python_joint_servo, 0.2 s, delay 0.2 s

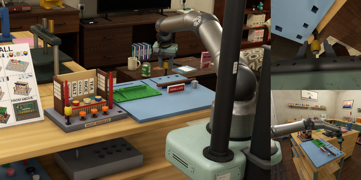R joints 26 70 31 43 -48 60 -125, 776 -253 64, 21 -27 -94, 79 61 0, 42. Torso joints 579. Base. Camera -898 950 701, 80 -49 -35, -51 -86 4
arm.servo_j([0.456, 1.222, 0.544, 0.746, -0.832, 1.055, -2.184])
arm.gripper.move(0.042)
torso.move(0.579)
base.move(0.000, 0.000, 0.000)

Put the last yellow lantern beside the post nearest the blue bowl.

arm.gripper.move(0.014)
